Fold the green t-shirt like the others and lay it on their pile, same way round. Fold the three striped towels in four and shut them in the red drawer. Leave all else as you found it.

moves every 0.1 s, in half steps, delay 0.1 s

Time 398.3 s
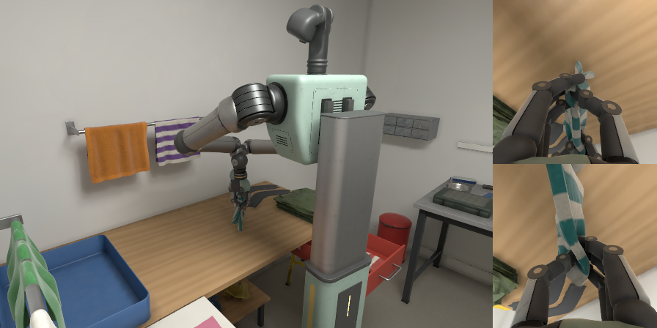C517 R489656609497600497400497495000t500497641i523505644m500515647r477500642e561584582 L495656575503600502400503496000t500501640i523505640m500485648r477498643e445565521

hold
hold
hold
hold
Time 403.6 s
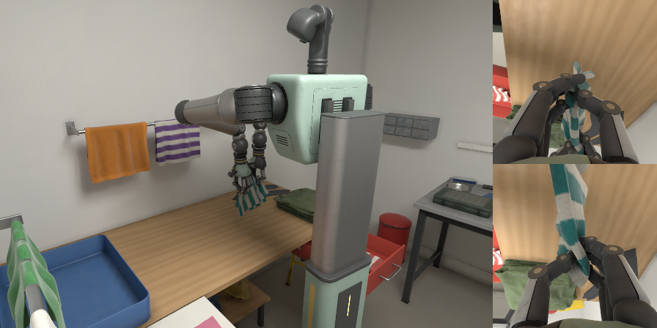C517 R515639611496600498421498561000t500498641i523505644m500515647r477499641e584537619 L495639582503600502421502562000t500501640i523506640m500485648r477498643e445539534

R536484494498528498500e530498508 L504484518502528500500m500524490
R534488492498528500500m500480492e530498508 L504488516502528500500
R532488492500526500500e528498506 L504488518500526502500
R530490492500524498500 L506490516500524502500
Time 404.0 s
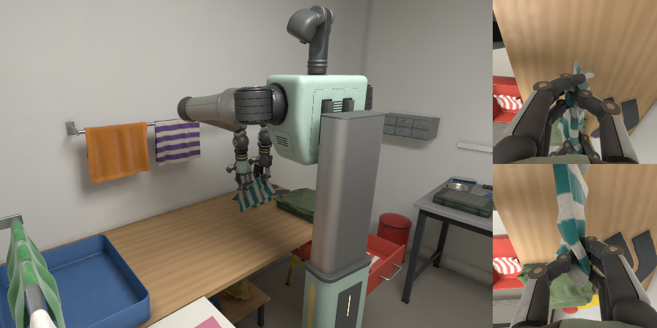C517 R522636609496600498435498576000t500498641i523505644m500515647r477499641e592536621 L496636586504600501436501577000t500500640i523506640m500485648r477498644e447536537

R526494490500524498500 L506494514502522500500
R524494490500524500500 L504494514502522500500
R522494490498520500500 L504494514500520500500
R518496492498516498500 L506496512500518500500
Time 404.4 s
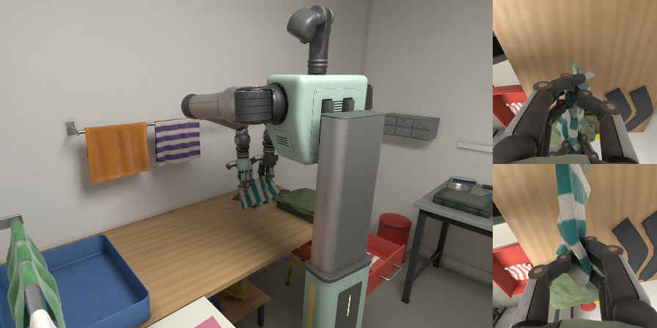C517 R528635608496600499451499587000t500498641i523505644m500515647r477499641e597536622 L498635590503600501451501587000t500500640i523506640m500485648r477499644e450533540

R516498492500516498500 L504498512502516500500
R514498492500516500500 L504498510502514500500
R510498494500510500500 L502498504500510500500
R504498496
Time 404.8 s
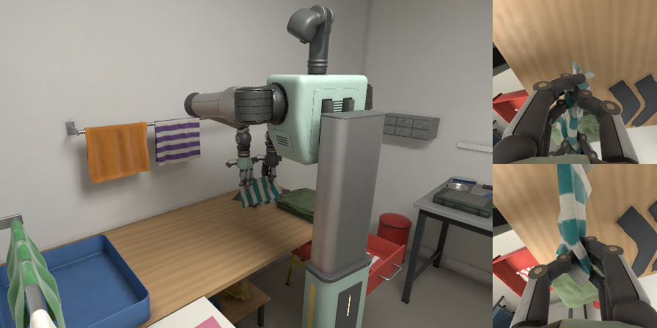C517 R531635606496600499462499593000t500498641i523505644m500515647r477499641e600537622 L499634593503600501463500593000t500500640i523506640m500485648r477499644e453532542

hold
hold
hold
hold
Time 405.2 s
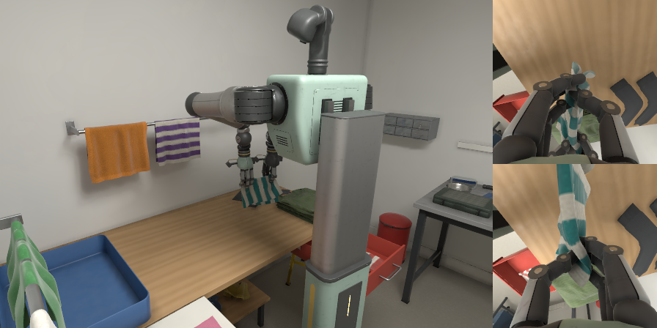C517 R532635606497600499464500593000t500498641i523505644m500515647r477499641e600537622 L499634594503600501465501594000t500500640i523506640m500485648r477499644e453532542

hold
B500500495
B500500486
B500500477
L510498502502500500500 B499500469
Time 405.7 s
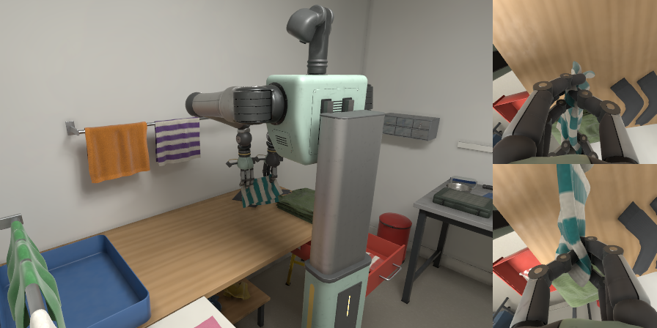C517 R533634606497600499465499594000t500498641i523505644m500515647r477499641e603537621 L500635594503600500466501594000t500500640i523506640m500484649r477498644e454532544

L520496508 B499500461
Lt500488493 B499500454
B500500448
B499500442
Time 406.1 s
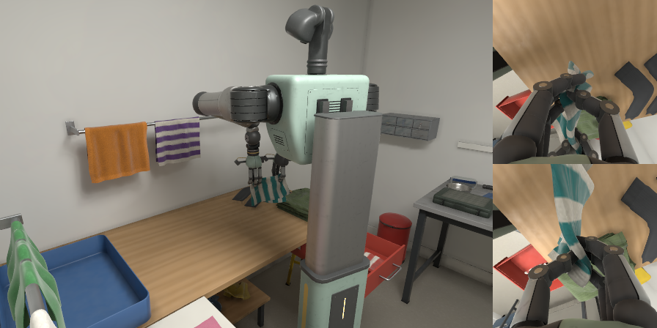C517 R547634609497600500476499597000t500498641i523506645m500515647r477499641e618537616 L513634601503600501478500598000t500497638i523506640m500484649r477496645e461532556

B499501438
B499502432
B499502428
B499501423
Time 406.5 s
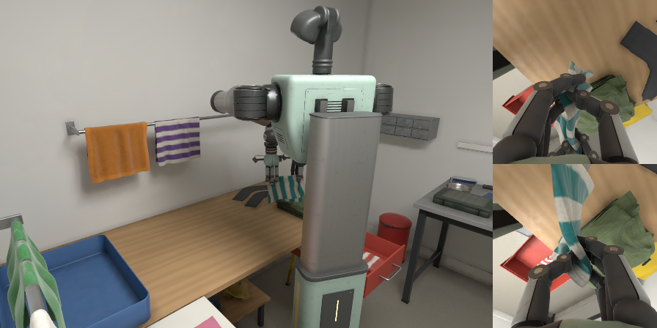C517 R570634610497600500495500600000t500498641i523506645m500515647r477499641e641537603 L535634609503600500496500600000t500496638i523506640m500483649r477496645e476532574

B499500422
B499500420
B499501419
B499501418
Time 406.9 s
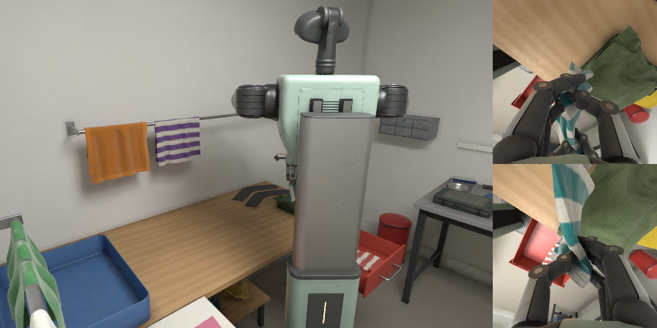C517 R599635605497600501519500598000t500499641i523506645m500515647r477499641e665537581 L565635612503600499520500598000t500496638i523506640m500483649r477496645e498532593

B499501420
B499501421
B499501424
B499500427
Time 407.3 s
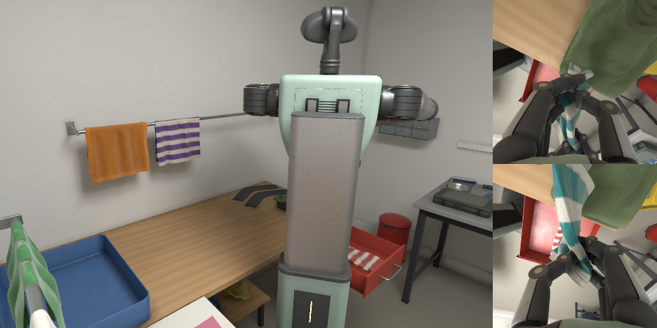C517 R626634592497600502543500590000t500499640i523506645m500515647r477499641e685537553 L595634607503600499544500590000t500496638i523506640m500483649r477496645e526532606

B499500431
Li500501500 B499501436
B499501441
B499500447
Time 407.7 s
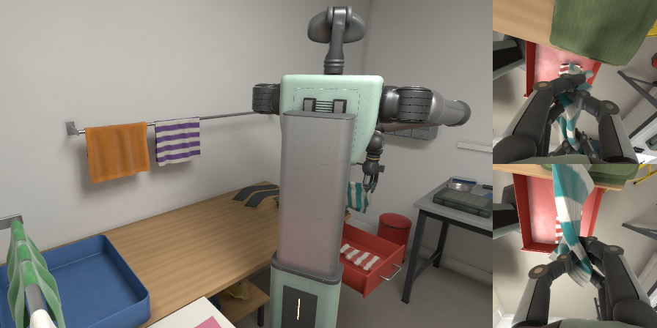C517 R647635576497600503561500579000t500499640i523506645m500516648r477499641e696537525 L620634598502600498562500578000t500496638i523506640m500483649r477496645e552532611

Lr500512494 B499500454
Lm500526489 B499501461
Rt500517489 B500501468
B500500476
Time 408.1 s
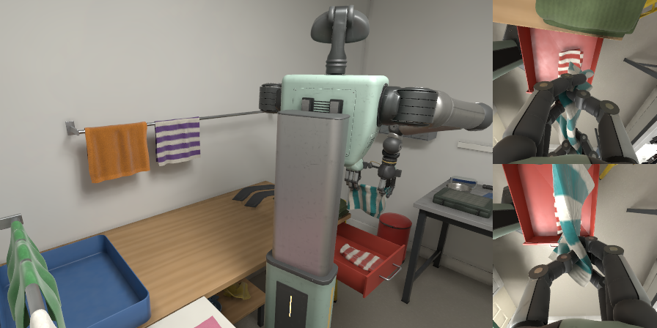C517 R658635563498600503572500570000t500499640i523505645m500516648r477499641e699537506 L635634588502600498573500568000t500496638i523507640m500483649r477496645e569532611

Lt500487492 B500500484
B500500493
hold
hold
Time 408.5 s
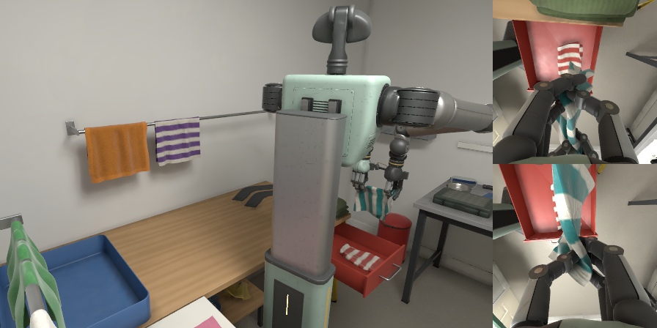C517 R662635558498600503575500566000t500499640i523505645m500516648r477499641e700537499 L640634584502600498576500565000t500496638i523507640m500483650r477496645e576532611

L496498500
hold
R498498498
hold
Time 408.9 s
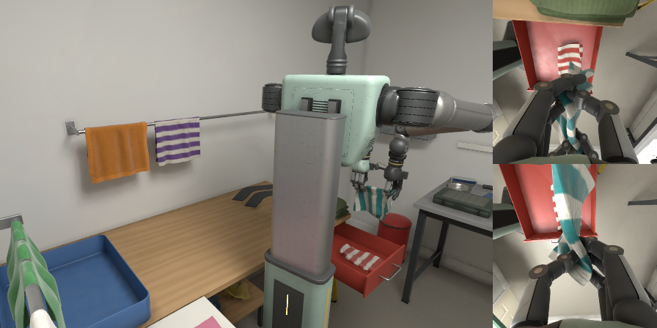C517 R662635558498600503575500566000t500499640i523505645m500516648r477499641e700537499 L639634585502600498576500565000t500496638i523507640m500483650r477496645e576532611

R500512500 L496510500
R500530502 L496528502
R500546504502500498500 L496544504502500498500
R500554504 L496552506502498498500
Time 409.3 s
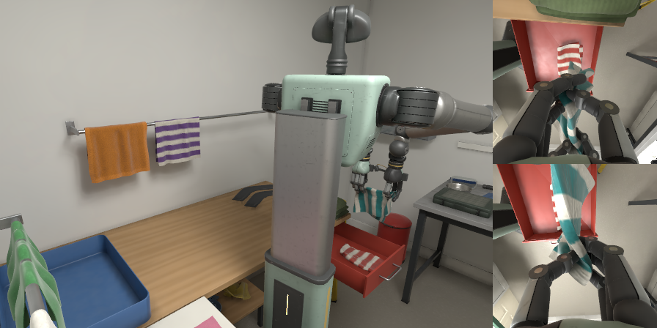C517 R662638559498600503575500566000t500499640i523505645m500516648r477499641e700539499 L639637585502600497576500565000t500496638i523507640m500483650r477497645e576534610

R500562504502500498500 L496558504502498498500
R502570504 L494564504502498496500
R502574504502500498500e482538514 L494570502
R500578502502500496500e480538514 L494574502502498496500
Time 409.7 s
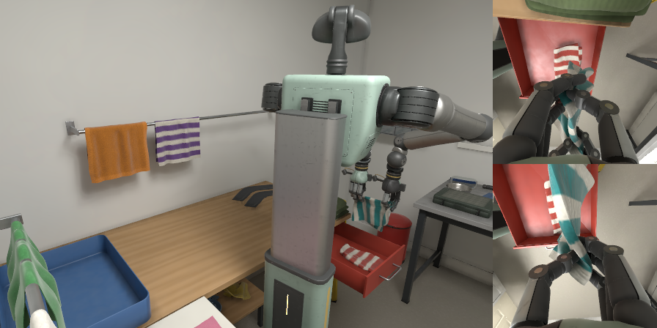C517 R663651560499600504575498566000t500499640i523505645m500516648r477499641e697547501 L639650586503600499576498565000t500496638i523507640m500483650r477496645e576542609

R502580500504500496500e478542512 L494574502504498496500
R502580500504500496500 L494574502504500496500
R502576498504500496500 L494572500504500496500
R500574498504500494500 L494568500504500494500
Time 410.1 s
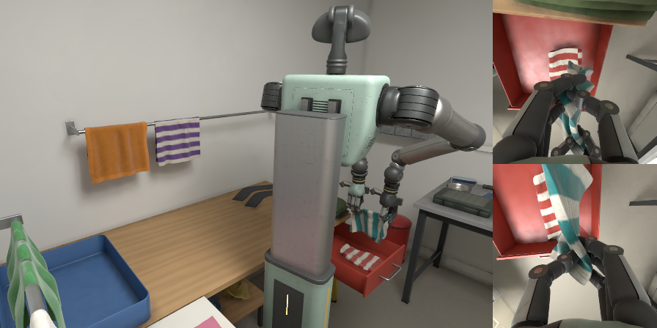C517 R663668561501600505575496565000t500499640i523505644m500516648r477499641e693555503 L639667586506600500575496566000t500496638i523507640m500483650r477496645e577552605

R500568498504500494500 L494562500504500494500
R502560498504500496500 L494556500504500496500
R502552496504500496500e480526506 L494550500504500496500
R502544496504500496500 L496542500504500496500
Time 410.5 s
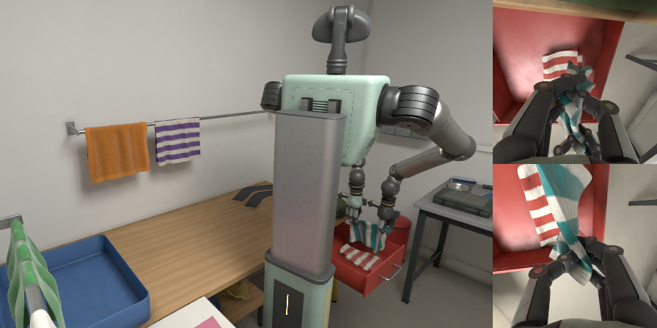C517 R663683562504600508575492565000t500499640i523505644m500516648r477499641e688564504 L639681586509600503575492566000t500496638i523507640m500483650r477496645e577561600

R500534496504500496500 L494530500504500496500
R500524494504500496500 L494520498504498496500
R498518492504500496500 L492518498504498496500
R496518492504500494500 L490518496504500496500
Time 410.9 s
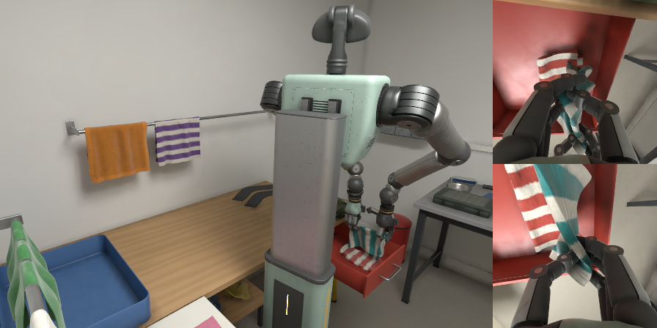C517 R663691562506599510575488565000t500499640i523505644m500516648r477499641e685568505 L638688585511599505574488566000t500496638i523507640m500483650r477496645e577566597

R494518492504500494500 L488516496504500494500
R494518488504500494500 L488514494506500494500
R490514486504500494500e494520486 L484512490506500494500
R488512484504500494500e496522482 L482510488506500494500
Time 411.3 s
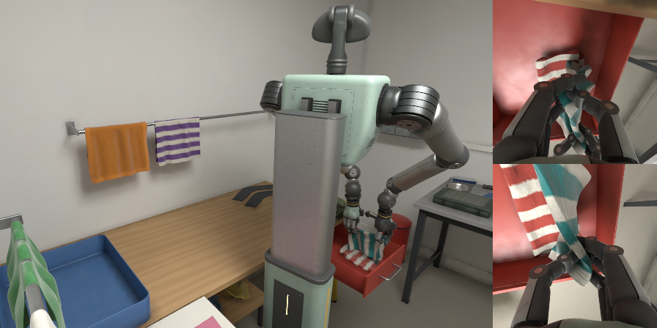C517 R662695560510599513575484565000t500499640i523505644m500516648r477499641e683571504 L637692584515599508574484566000t500496638i523507640m500483650r477496645e575568597

R484510480504500494500e496518484 L476508486506500494500e490502506
R482508476504500494500 L472506480504500494500e490504506
R478508474506502494500 L470504478504500496500
R476508472506502494500 L468508476504500496500e476516504
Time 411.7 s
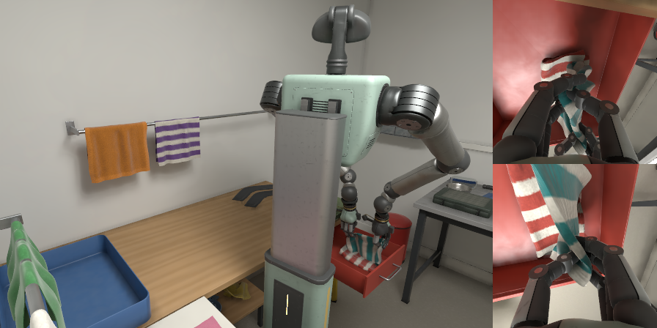C517 R658697557513598516574479564000t500499640i523505644m500516648r477499641e683575500 L633694580519598512573478565000t500496638i523507640m500483650r477496645e573569598

R474510470504500494500 L468510476504500496500e466524504
R474512470e492524476 L466512474e468524502
R474514470e490526474 L466514476502498498500e478518498
R474516470500500498500 L468516476
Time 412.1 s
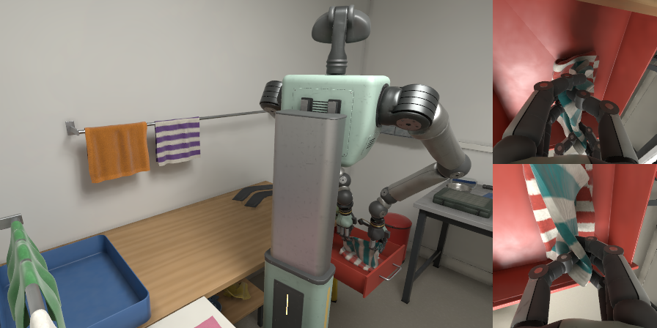C517 R652699552516597519573475563000t500499640i523505644m500516648r477499641e682578496 L627697575521597514572475564000t500496638i523507640m500483650r477496645e567574599

R476518470 L470520476
R478520472 L470524478
R478522474 L472526480e474528490
R478522476 L472526480e472530488
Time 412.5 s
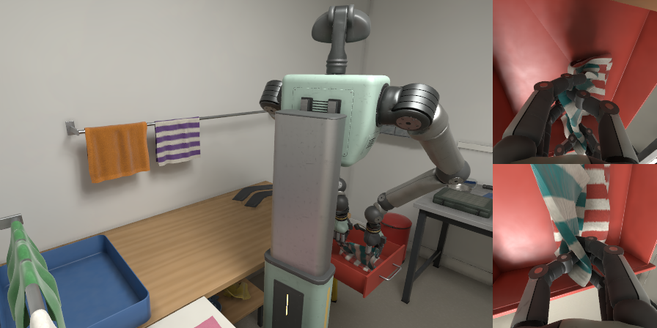C517 R646703546517597519573475563000t500499640i523505644m500516648r477499641e680582493 L621701570521597514572475565000t500496638i523507640m500483650r477496645e565577597

R480522476 L476526484
R482522478 L478524486
R486522480 L480522486
R486520482 L482522488498500502500
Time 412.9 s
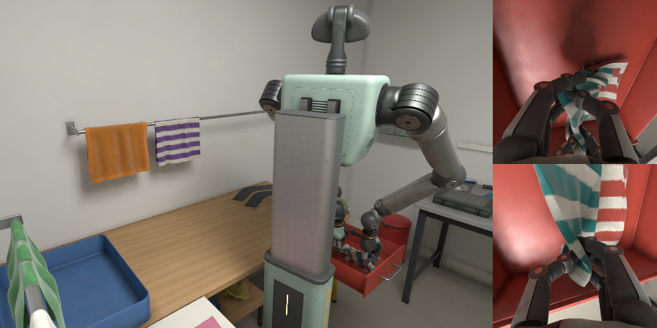C517 R642708542517597519573475563000t500499640i523505644m500516648r477499641e676586493 L616707566521597514572475565000t500496638i523507640m500483650r477496645e561583594

R488518484498500502500 L484522490
R488514486e492506506 L486518492
R490514486498500502500 L486514492498502502500
R492512488 L486512492
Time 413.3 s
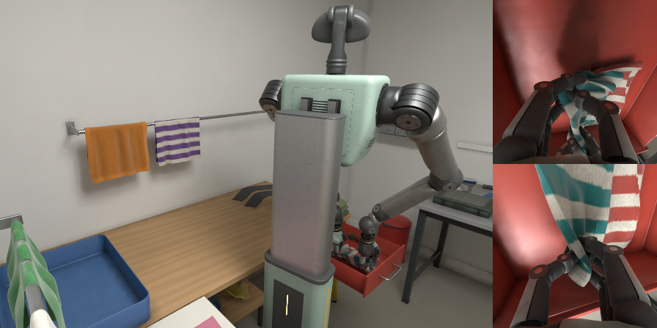C517 R638712539516597518573476564000t500499640i523505644m500516648r477499641e674588493 L613712563520597513572476565000t500496638i523507640m500483650r477496645e560586592

R496506492 L490508496
R498502494
L498500502
hold
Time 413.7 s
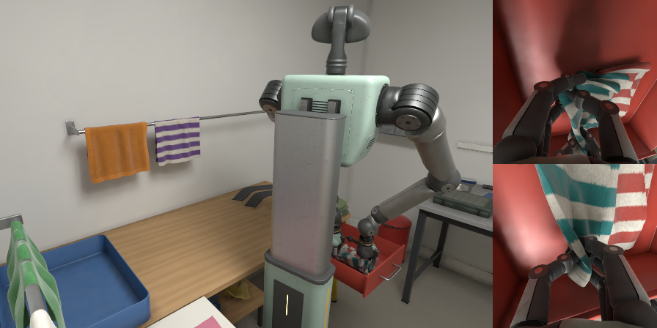C517 R637714538515597518574477564000t500499640i523505644m500516648r477499641e673589493 L612714562519597512573477565000t500496638i523507640m500483650r477496645e560587591

hold
Rt500513492i500493497m500482493r500501501 L498498500t500492496i500497501m500523491r500508496
Rt500503499i500498500m500487496r500505503 L500498500t500501502i500492504m500517494r500503499
Rt500489504i500507502m500496499r500513505 L500498498t500514506i500484506m500507497r500494501
R500500496t500482505i500512502m500501499r500518505 Lt500520507i500480506m500502497r500489502
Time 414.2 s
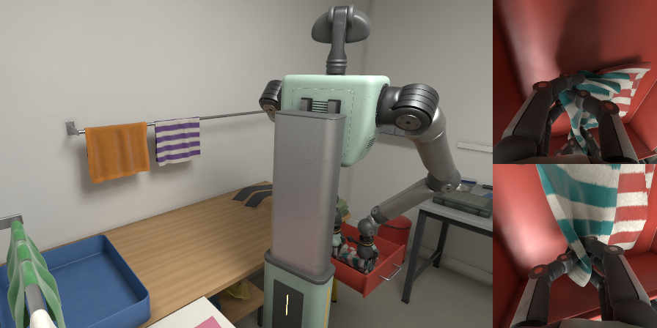C517 R637714538515597518574477564000t500498641i523506645m500516648r477501643e673589493 L612714562519597512573477564000t500497639i523504642m500483650r477496646e560587590

R496500494498500502500t500476504i500517501m500506498r500522503 L496498498t500527507i500476504m500498496r500484501
R490498492t500477502i500515500m500511499r500517501 L496498496498500502500t500528503i500475501m500493496r500484500
R486496488496500504500t500488500i500509500m500509500r500509500 L492498492494500506500t500518501i500476500m500489497r500488500
R480494482492500508500m500505500 L488496488492500508500t500507500i500481499m500490498r500494500
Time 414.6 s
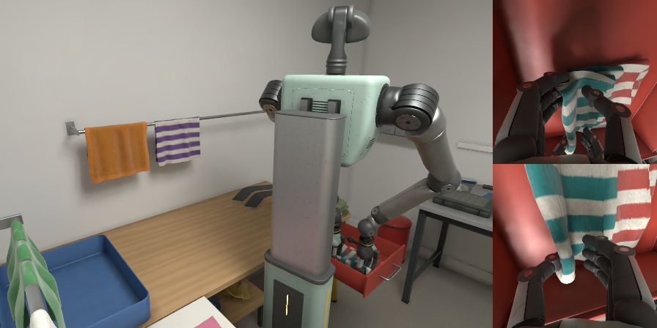C517 R636714537514598516574479564028t500476645i523522646m500521646r477523646e673589492 L611714561518598511573479565026t500523645i523479646m500480646r477480646e560587591

R478488482490500510500t500500499 L486490486492500510500t500500499i500487499m500493499
R478482480490500510500t500501500 L486482486490500510500t500498500i500499500
R480478482492500510500e510490500 L486476488492500508500i500508501m500498501
R480474482494500508500 L484472486492500508500i500511501m500500501
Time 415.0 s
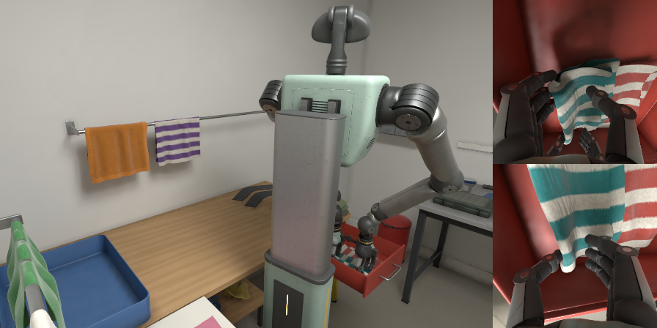C517 R631711532506599510575489565033t500474645i523524646m500524646r477524646e674589490 L608712559511599505574489566037t500527645i523465646m500472644r477476647e560586592

R482472484496500504500 L484470484t500499500m500501502
R482470484 L484470484i500505500m500502501
R486458488e514496482 L486458488m500503501
R494442494t500499500i500501500m500501500r500501500e520494474 L492442494t500501500i500499500m500502500r500498500
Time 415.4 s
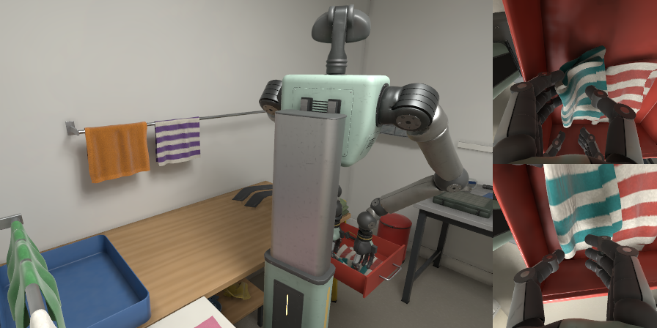C517 R627705529503600508575492565032t500474645i523524646m500524646r477524646e677587489 L605705556508600502575493566036t500526645i523475647m500473646r477476647e558583595

R508430506502500496500t500496500i500504500m500504500r500504500e522488474 L506430504504500498500t500504500i500497500m500499500r500496500
R520420520508500490500t500499500i500501500m500501500r500501500e520492464 L520420518508500492500t500501500i500499500m500501500r500499500
R532422532514500486500t500496500i500504500m500503500r500504500e516496462 L532422530514500486500t500503500i500497500m500497500r500496500
R540430535516500482500t500495500i500504500m500504500r500504500e512500468 L541430539518498482500t500504500i500496500m500496500r500495500
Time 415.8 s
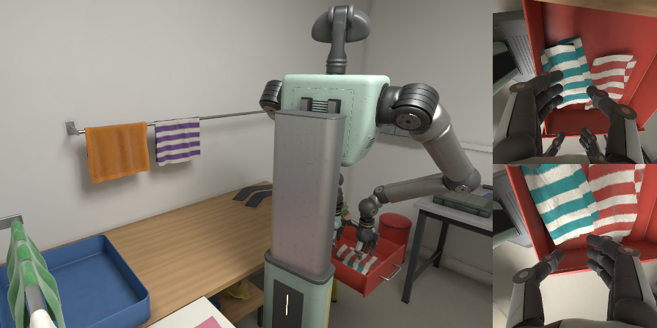C517 R630689532508599512575486565036t500472645i523526647m500526646r477526647e681585482 L608689558513599506574486566037t500528645i523474647m500474646r477474647e557577602

R549438543516502482500 L549438543516498482500
R551448547514502484500t500497500 L553448549514500486500
R538468536510500488500 L538468536510500490500r500499500
R516488516 L514488514
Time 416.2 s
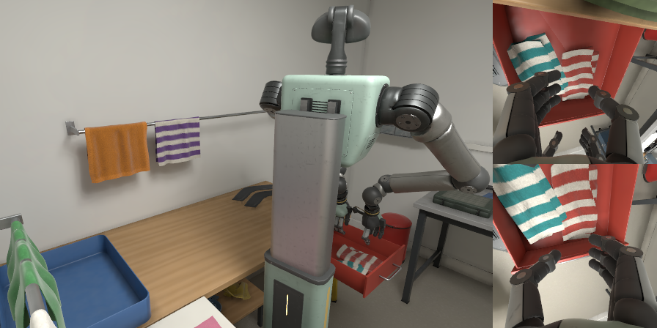C517 R642676542520595522572470562044t500468645i523530647m500530646r477530647e684583478 L619676568525595517571470564044t500531645i523470647m500470646r477469647e557570607

hold
hold
hold
hold
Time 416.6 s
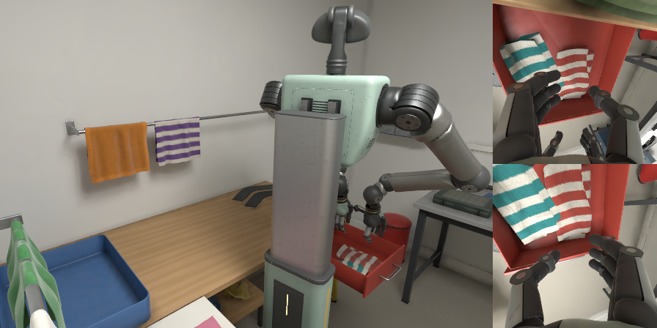C517 R643676543522595523572469562044t500468645i523530647m500530646r477530647e685583478 L620676569526595518571469564044t500532645i523470647m500470646r477469647e557569607

hold
R498502500
hold
hold
